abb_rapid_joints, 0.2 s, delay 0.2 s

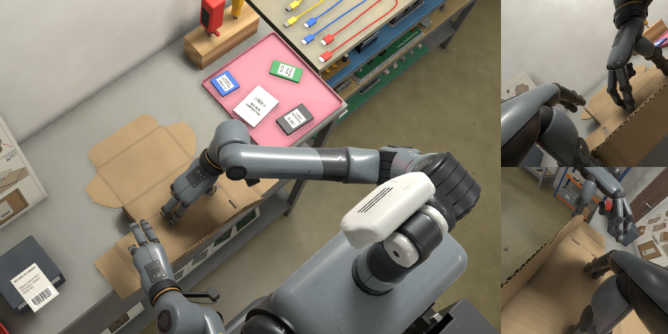R joints 15 27 -45 103 52 -63 -40, 438 -3 17, 2 2 -100, 8 100 2, 96, tips 17 -8 123, 29 106 123, 6 107 124, -13 40 67. L joints -37 19 -27 115 -38 -11 42, 404 147 56, 47 -12 -87, -85 22 -49, 96, tips 17 14 121, 29 -106 123, 6 -107 125, -13 -40 67. Torso joints 797. Camera 49 386 1544, 22 -33 -92, -66 -74 11
T_ROB_R: MoveAbsJ [15.1,26.7,-44.8,103.0,52.3,-62.6,-40.3], vmax, fine, tool0;
T_ROB_R: g_MoveTo 96.0;
T_ROB_R: Set_thumb [17.4,-7.8,122.5];
T_ROB_R: Set_index [29.1,106.2,123.4];
T_ROB_R: Set_middle [5.6,107.0,124.2];
T_ROB_R: Set_ring [-13.1,40.0,66.9];
T_ROB_L: MoveAbsJ [-36.6,19.0,-27.3,115.5,-37.6,-11.4,41.9], vmax, fine, tool0;
T_ROB_L: g_MoveTo 96.0;
T_ROB_L: Set_thumb [17.4,14.0,121.4];
T_ROB_L: Set_index [29.1,-106.2,123.3];
T_ROB_L: Set_middle [5.6,-107.1,124.6];
T_ROB_L: Set_ring [-13.1,-40.1,66.9];
Set_torso [796.6];

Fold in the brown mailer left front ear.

T_ROB_R: MoveAbsJ [15.5,26.2,-45.7,101.2,51.5,-63.1,-39.9], vmax, fine, tool0;
T_ROB_R: Set_thumb [17.3,-8.3,122.4];
T_ROB_R: Set_index [29.1,105.9,123.5];
T_ROB_R: Set_middle [5.6,104.6,126.3];
T_ROB_R: Set_ring [-13.0,40.3,66.8];
T_ROB_L: MoveAbsJ [-25.4,18.5,-32.8,112.3,-35.3,-25.5,43.4], vmax, fine, tool0;
T_ROB_L: Set_thumb [16.3,12.1,122.1];
T_ROB_L: Set_index [29.5,-106.4,123.8];
T_ROB_L: Set_middle [5.6,-107.2,124.6];
T_ROB_L: Set_ring [-13.1,-40.1,67.2];
